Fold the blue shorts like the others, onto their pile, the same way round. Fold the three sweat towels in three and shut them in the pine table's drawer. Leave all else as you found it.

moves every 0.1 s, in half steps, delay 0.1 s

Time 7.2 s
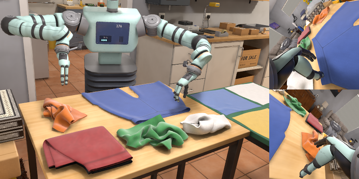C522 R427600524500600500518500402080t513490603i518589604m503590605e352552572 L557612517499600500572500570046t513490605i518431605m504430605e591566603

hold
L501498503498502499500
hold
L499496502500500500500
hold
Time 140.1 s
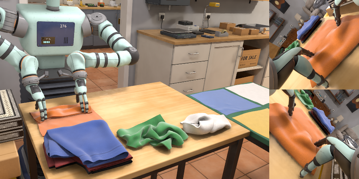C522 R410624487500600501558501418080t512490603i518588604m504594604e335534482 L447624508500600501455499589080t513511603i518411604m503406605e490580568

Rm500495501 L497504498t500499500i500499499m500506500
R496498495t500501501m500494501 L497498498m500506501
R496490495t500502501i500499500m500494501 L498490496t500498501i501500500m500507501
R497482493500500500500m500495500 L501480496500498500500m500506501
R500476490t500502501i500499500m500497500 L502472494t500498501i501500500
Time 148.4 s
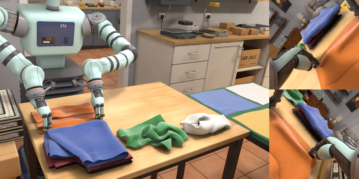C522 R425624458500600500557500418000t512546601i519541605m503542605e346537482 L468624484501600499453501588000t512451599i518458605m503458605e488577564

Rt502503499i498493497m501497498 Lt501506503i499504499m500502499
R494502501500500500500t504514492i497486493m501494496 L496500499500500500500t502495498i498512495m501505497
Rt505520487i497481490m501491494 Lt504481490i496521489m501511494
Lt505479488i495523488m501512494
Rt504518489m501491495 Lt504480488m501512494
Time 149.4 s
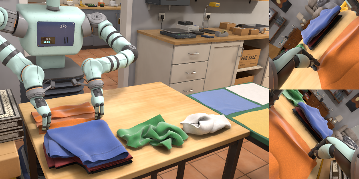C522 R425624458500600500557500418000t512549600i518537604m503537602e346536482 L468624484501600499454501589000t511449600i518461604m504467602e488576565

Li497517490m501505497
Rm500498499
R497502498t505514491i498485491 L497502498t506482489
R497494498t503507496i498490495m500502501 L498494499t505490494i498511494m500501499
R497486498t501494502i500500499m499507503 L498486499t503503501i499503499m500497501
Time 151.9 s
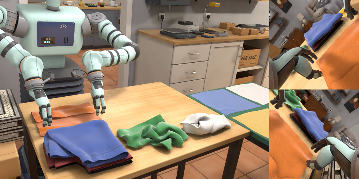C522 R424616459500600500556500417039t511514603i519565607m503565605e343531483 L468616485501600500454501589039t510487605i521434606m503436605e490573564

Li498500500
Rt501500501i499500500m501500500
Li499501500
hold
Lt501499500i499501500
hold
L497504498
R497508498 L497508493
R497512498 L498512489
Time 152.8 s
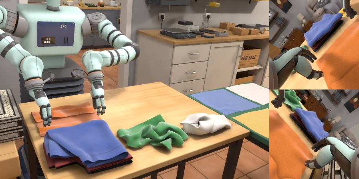C522 R424616459500600500556500417040t512513604i518565606m504566606e343531483 L468616485501600500454501589040t512487605i518435605m503434605e490573564

R498518496 L499518487
R499522494 L499522487
R501524496 L498524489
R498524499 L497524493
R497524498 L498524496
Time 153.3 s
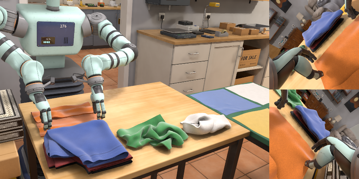C522 R425620458500600500556500417040t512513604i518565606m504566606e344534482 L468620482501600500454500589040t512487605i518435605m503434605e488575563

R497522498 L497522498
R497518498e561498507 L497518498
R497514498 L498514496
Ri500500499
hold
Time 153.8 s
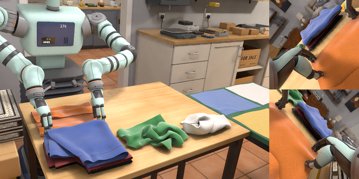C522 R424624458500600499556499417040t513513604i518565606m504566605e346537482 L468624482501600500454501589040t512487605i518435605m503434605e487577563

Rm500499500
hold
Rt500502500i500498500m500498500 Lt501498500i500501500m500502501
Rt500506499i500497500 Lt501495499i500504499m500501500
Rt501512498i500493499m500496499 L498510499t501489499i500507499m500503500
Rt501516498i500491499m500495499 Lt501486498i500509499m500504499
Rt501512498m500495499 L497508498t501489498
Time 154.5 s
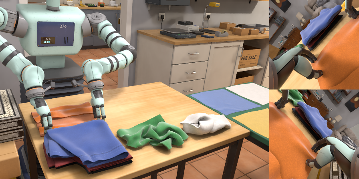C522 R424624458500600499556499417030t513519603i518561604m504563605e346537482 L468624482501600500454501589032t513482604i518439605m503437605e487577563

Ri500495500m500496500 Lt501492499i500505500m500504500
R497508500t500502500m500497500 Lt500498500
Rt500499501i500499501 Lt500500501i500501500
Rt500497501i500501500 L497508500t500503501i500499500
Rt499493502i500503501m500501501 Lt500506501i500497500m500499500
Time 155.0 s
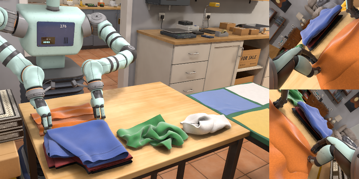C522 R424624458500600499556499417017t513527603i518556605m504559604e346537482 L468624482501600500454501589019t513474603i518444605m503441605e487577563

Rm500500501 Li500497501m500500501
R494508501t499493502
Rt500498501i500501501m500501501 L497508500t500502501m500499500
Rt500504500i500497500m500499500 Lt500496500i500502500m500501500
Rt501509498i500494499m500497499 Lt501491498i500506498m500503499
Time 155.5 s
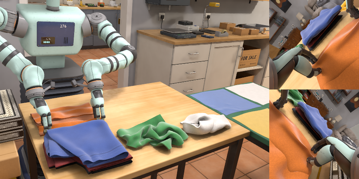C522 R424624458500600499556499417023t513523604i518558605m504559605e346537482 L468624482501600499454501589023t513477604i518442605m503440605e487577564

Rt501507499i500495499 Lt501489497i499508498m500505499
Rt501507498i500495498m500497499 Lt501488497i499508498m500505499
R497508500i500497499 Li500506498
Rt500509497i500494498m500496499 L496506499t500493498i500506498m500503499
R496508499t501510496i500493498m500496499 Lm500503500
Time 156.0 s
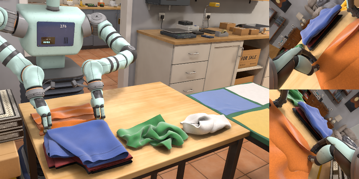C522 R424624459500600499556499417012t514530603i518553604m504556604e346537482 L468625482501600500454501589006t514466601i517449604m503446604e487577564

Lt500495499i500505499
Rt500505498m500498500 Lt500497499
Rt500505499 Lt500495499i500506499
Rt500506498i499495499m500498500 Lm500502500
R496506499i499494499 L496506499t500494498i500507498
Rt500507498m500498500 Lt500492497i499508497m500503499
Ri500493498m500498500 L497508500502500501500i499508498
R496508499m500498500
Rt500508497i500492498m500498500 L496506499
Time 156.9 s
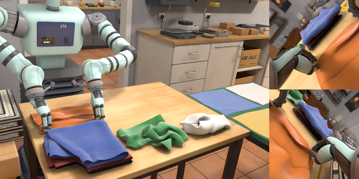C522 R424625459500600499556499417003t514535602i517550604m504551604e345537482 L468625482501600500454501589003t514465602i517450604m503449604e487577564

Rm500498500 Lt501491497i500508497m500503499
R496508499 Li500509497
Rt500509497m500497499
Ri500492497
R496508499 L496508499t500490496
Ri500491497
hold
R496508499i499491497
Rt500509496
hold
R496508499 L494508501
hold
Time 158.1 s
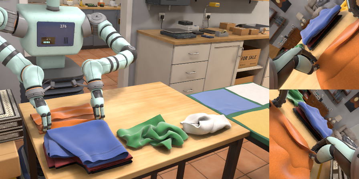C522 R424624459500600499556499417002t514536602i517550605m504550604e345537482 L468624483501600500454501589002t514465602i517450605m503450604e487577564

R496508499
L498506499
R496502499 L497502500500500500500
R496496499498500499500 L496494499498500499500
R494488501495500496500 L494486501496500499500
R493480503496500495500 L495480504494500498500
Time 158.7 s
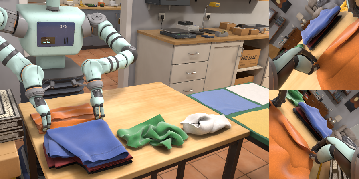C522 R424624459501600499556499417002t514535602i517550605m504550604e344536482 L468624483501600499454502589002t514465602i518450605m503450604e488577564

R492480504495500496500 L495480506495498496500m501503500
R492482504494500495500 L494482505495500496500
R492482504492500494500 L494482505492500497500e548490547
R491482506492500494500 L491482509491500496500i499509497
R490482510492500494500 L489482512491500496500
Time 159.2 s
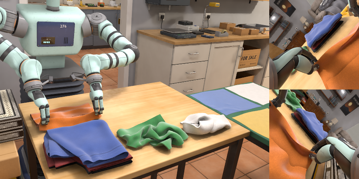C522 R422618461505600493556491417001t514536602i517550605m504550604e340534482 L467617485504600492454509588001t513465602i518451605m504452604e490576566

R488484513490500493500 L488484513491500496500i499510497
R486488512489500492500 L487488515491500496500
R485494514489500492500 L487494515490498493500t502490496
R485500517489500492500e547494500 L487500515489498492500t502489496
R485504517489500492500 L484504518487500493500
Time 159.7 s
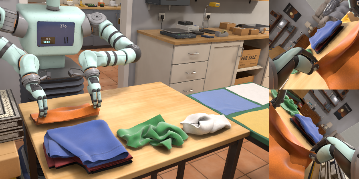C522 R420613465511598483555480419001t514536602i517550605m504550604e334534482 L465613489510598482454520587001t513465602i517451605m504452604e492577569

R485504517487500491500 L485506521487500493500m500503498
R484504518488500489500 L485504521487500493500i500510496
R483506517488500489500 L483506520487500493500
R483506517487500491500 L483506520486500492500m500503499
R484508515487502491500 L484508518487500493500e544504559
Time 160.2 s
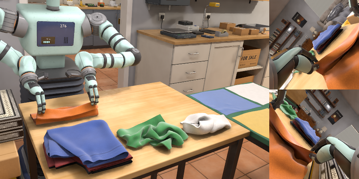C522 R417613470519594472553466422001t514536602i517550605m504550604e330537482 L461613494516594470457534583001t513464603i518451605m503452604e492582573

R485512514489502492500e562518493 L485512517489498495500e542500558
R488516513489500492500 L485516517489498495500
R488518513489500492500 L487518518487500493500
R486520512490500493500 L487520515489500495500
R486520509490500493500e546544494 L488520513491500496500
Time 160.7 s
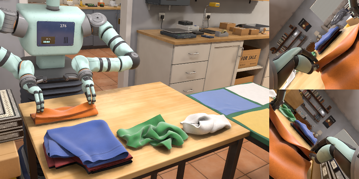C522 R414615476526589462549454426001t514536602i517550605m504550604e330544482 L458615499522589459459546579000t513464602i518451605m503452604e491588577

R488522506492500494500e544546495 L490520510492500497500
R491520506495500496500e544542497 L491520509495500496500
R493516503495500496500e544536497 L494516505495498496500
R493514500e544532497 L495514504
Re547524497
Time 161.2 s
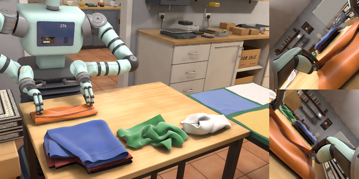C522 R412619479529585456547447429001t514536602i517550605m504550604e329552482 L456619503525585454461552575000t513464602i518451605m503452604e490593580

hold
hold
hold
R495504496 L496504499
R494504498 L493504503
R493504500 L494504505
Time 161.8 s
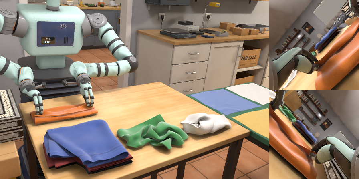C522 R412620479529585456547447430001t514536602i517550605m504550604e328554482 L456620503525585454460553575000t513464602i518451605m503452604e490594580

R494504501e540526497 L493504507
R494506501e534532497 L493504507
R494506498e537528497 L494504505
R494504498e545520496 L493504503
L494504501
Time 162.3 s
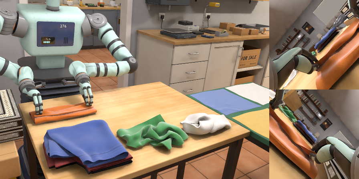C522 R411620480529585456547447430001t514536602i517550605m504550604e325557482 L455620505525585454460553575000t513464602i518451605m503452604e490595581

hold
hold
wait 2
R495502496503500500500 L497502500502500501500
R495502496506500502500t500508497 L497502500505500504500
R495502496506500505500t500506498i500493498m500498500 L494500501508500506500t501494498i499508497m500502499
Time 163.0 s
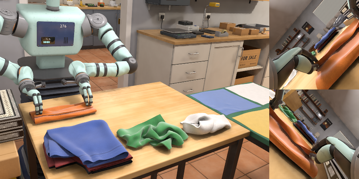C522 R411620481529585457548448429001t514536602i517550605m504550604e325557483 L454620506525585454460552576000t513464602i518451605m503452604e489595581

R494500495508500506500t500505499m500499500 L494500501511500505500t500503501i499502499m500498500
R495498496511500505500t500502500i500495499 L496500499511500505500t500509502i499498500m500496501e549468535
R495498496511502505500t499495501i500500499m500502500 L496498499511500505500t500509502i499498500
R495500494511502505500t499489502i500505500m500505501 L498498499511500505500t500512501i500494500m500494501
R496498495510500507500t499491501i500503500m500503501 L497498498511498505500t500505500i500497500m500498500
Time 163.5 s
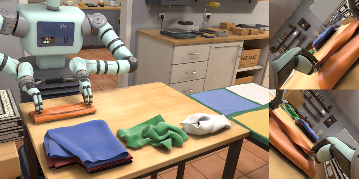C522 R410619482524590464550457425003t514534603i518550605m504550604e324553482 L454619507520591462458543580009t513471604i517449605m503449605e490594580

R496498495511500508500t499489501i500507501m500506501 L497496498513498507500t500506500i500494500m500495500
R496498492513500507500t500496500i500502500m500502500 L498496496513500507500t500501500i500498500m500498500
R497496490513500507500t500493500i500507500m500506500 L498496496513500507500t500505500i500494500m500494500
R497496493513502507500t500498500i500502500m500502500e567478489 L498496496514498508500t500502500i500498500m500498500
R499496492514502508500t500493500i500507500m500507500 L498496496514498508500t500506500i500494500m500494500
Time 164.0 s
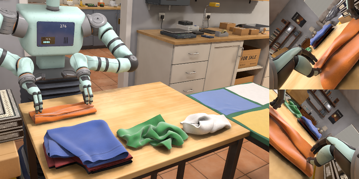C522 R410618482517595475553470421022t513522604i518556605m504557605e323548483 L454618507514595473456531584023t512478604i517443605m503443605e490592578

R500496490514500508500t500498500i500502500m500502500 L499496494514500508500t500502500i500498500m500498500
R500496490514500508500t500493500i500507500m500507500 L502494494516500509500t500507500i500494500m500493500
R500494490514500508500t500498500i500502500m500502500 L500492493516498509500t500502500i500498500m500498500e549466535
R500492490516500509500t500493500i500507500m500507500 L500492493515498506500t500507500i500494500m500494500
R500492490513500509500t500498500i500501500m500501500 L500492493517500507500t500502500i500498500m500499500
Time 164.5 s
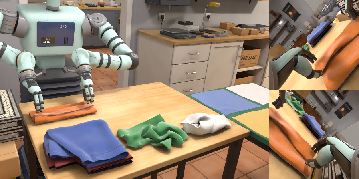C522 R410616482509599487555484418036t512515604i518564605m504564605e323542483 L454616506507599486454515587036t512485604i518436605m503436605e490587574

R500494490513500509500t500493500i500506500m500506500 L500492493514500508500t501507500i500494500m500494500
R503494490513500507500t500498500i500501500m500501500 L499492492511500508500t501502500i500498500m500498500
R500496490509500504500t500494500i500505500m500505500 L497496493510500507500t500505500i500495500m500495500
R499496492506500502500 L498498496508500506500
R499500494504500501500 L497498498t500503500
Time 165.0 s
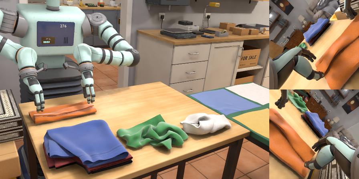C522 R411613480501600498556498417046t512510604i518569605m503569605e324537483 L455613505501600498454502589047t513490605i518431605m503431605e491582571

L497500498502498501500
hold
hold
R500500493503500502500t500499500i500502500m500502500 L495500496503500502500t500502500i500498500m501498500
R504498488506500505500t500498500 L495496494508500503500t500503500m501497500
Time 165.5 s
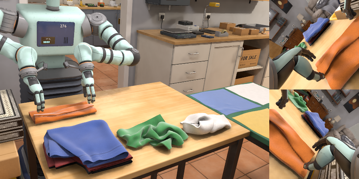C522 R411613480500600500556500417052t512507604i518572605m503572605e325537483 L455613505500600500453500588052t513493605i518428605m503429605e491581571

R508498486510500507500t500496500i500504500m500504500 L494496491511500505500t500504500i500496500m500495500
R511498485513498507500t500498500i500502500m500502500 L493496490514502508500i500498500m500498500
R508498486513498507500t500495500i500505500m500505500 L493498493514502508500t500505500i500495500m500495500
R504502491513498507500t500498500i500502500m500502500e580478496 L494502495513502507500t500503500i500497500m500498500
R501508496513500507500t501494500i500506500m500506500 L494506498513500507500t500506500i500494500m500494500
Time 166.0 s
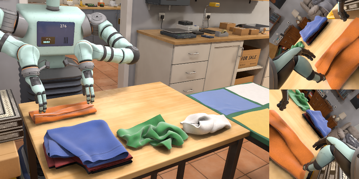C522 R414611478494599509557511418060t512503604i518576605m503576605e328534483 L454611503496599510455489589061t513497605i518424605m504424605e490578567

R500512497511500505500t501497500i500502500m500503500 L494512501513500507500t500503500i500497500m500497500
R497516498508500506500t500494500i500506500m500506500 L493518503510500507500t500505500i500495500m500494500
R495520496506500505500t500497500i500503500m500503500 L492520504508500506500m500497500
R496520499506500505500t500496500i500504500m500504500 L493518503508500503500t500504500i500496500m500496500
R496516499 L494514501506498502500i500498500
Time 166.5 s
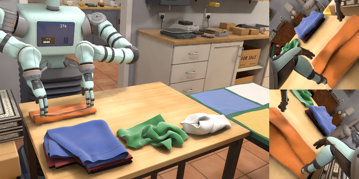C522 R414614478488598517556521420074t513496605i518583605m503583606e331534483 L453614505490598519456479587075t512504605i518417605m504417605e489578567

R496510499503500500500
L496504499
hold
hold
R494504501 L496502502
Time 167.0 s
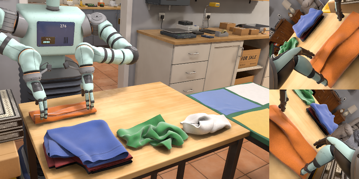C522 R414616478487597519556524420079t513494604i518585605m503585606e332535482 L453616505490597521456476587079t512507604i518415605m503415605e489578567

R493504507 L494502505
R489504512 L490502507
R485502514 L487502511
R484504515 L486502512
R485504517 L487502511
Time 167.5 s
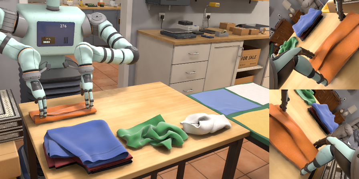C522 R411616482487597519556523420079t513494604i518585605m503585606e330535483 L452616508490597521456476587079t512507604i518415605m503415605e490578567

R485504517 L489502512
R487504515 L488502513
R487504515 L487502515
R485504517 L485502514
R485504517 L485502514
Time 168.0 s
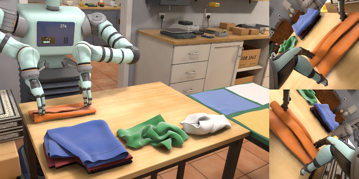C522 R408616487487597519556523420079t513494604i518585605m503585606e328534483 L449616512490597521456477587079t512507604i518415605m503415605e490578568

R487504515 L485500514
R487504515 L485502514
R485504517 L484502515
R485504517 L484502518
R485502514 L484500518
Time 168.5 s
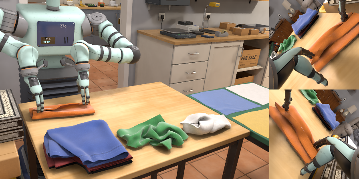C522 R405616492487597519556523420079t513494604i518585605m503585606e326534483 L446616516490597521456477587079t512507604i518415605m503415605e491578568

R485504514 L484500515500500503500
R485504517 L483502517
R488504513 L484502518
R487504511 L484502515
R490504507 L487502511
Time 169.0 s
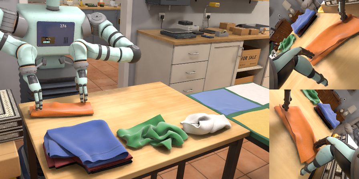C522 R402616497487597519556523420079t513494604i518585605m503585606e324534484 L443616521489597521456477587079t512507604i518415605m503415605e492577569

R492504504 L490500507
R493504500
L493502500
hold
L494502498502500501500
R498500496 L494498498
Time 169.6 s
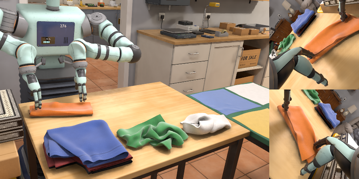C522 R401616499487597519556524420079t513494604i518585605m503585606e324534484 L442616523489597521456477587079t512507604i518415605m503415605e492577569

R499488494498498499500e574472494 L497484498500502500500e543506556
R499472492497494498500 L498470496496506499500
R498460489495490494500 L502458497492510497500
R498454486493488493500t500501500 L506452495492512497500t500499500i500501500m500501500
R496460482493484493500 L512458494491518499500t500496501
